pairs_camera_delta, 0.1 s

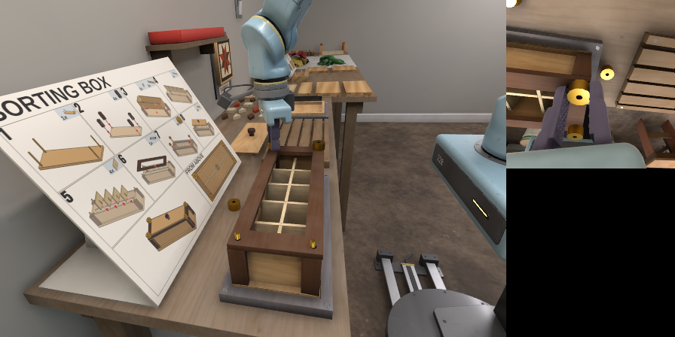R 40 -61 579, 6 89 45, -13 -44 89, 24. Base. Camera 297, -7 -89 -46

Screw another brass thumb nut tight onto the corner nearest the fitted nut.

position x=+4 y=+3 z=-1 rotation rx=+0.1 ry=+9.2 rz=+4.4 grip=-24 | base forward=+0 left=+0 turn_left=+0.0
